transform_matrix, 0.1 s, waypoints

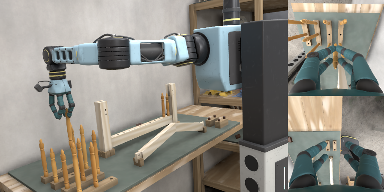R 371 -369 313, 0 0 -100, -97 -26 0, 43, tips 19 -30 131, 19 30 131, -19 30 131, -19 -30 131. L 334 611 259, 1 1 -100, 97 26 1, 0, tips 19 6 130, 19 -7 130, -19 -15 131, -19 13 132. Base. Camera -686 858 485, 84 -50 -18, -52 -85 -8
right matrix: 0.256 -0.967 -0.001 0.371 -0.967 -0.256 -0.003 -0.369 0.003 0.002 -1.000 0.313; gripper: 0.043; thumb: 0.019 -0.030 0.131; index: 0.019 0.030 0.131; middle: -0.019 0.030 0.131; ring: -0.019 -0.030 0.131
left matrix: -0.256 0.967 0.006 0.334 0.967 0.255 0.012 0.611 0.010 0.009 -1.000 0.259; gripper: 0.000; thumb: 0.019 0.006 0.130; index: 0.019 -0.007 0.130; middle: -0.019 -0.015 0.131; ring: -0.019 0.013 0.132
base: 0.000 0.000 0.000

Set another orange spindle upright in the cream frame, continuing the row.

right matrix: 0.249 -0.968 -0.002 0.372 -0.968 -0.249 0.001 -0.369 -0.001 0.002 -1.000 0.313; gripper: 0.044
left matrix: -0.242 0.970 0.000 0.329 0.970 0.242 -0.005 0.504 -0.005 -0.001 -1.000 0.259; thumb: 0.019 0.004 0.129; index: 0.019 -0.003 0.129; middle: -0.019 -0.008 0.129; ring: -0.019 0.005 0.129
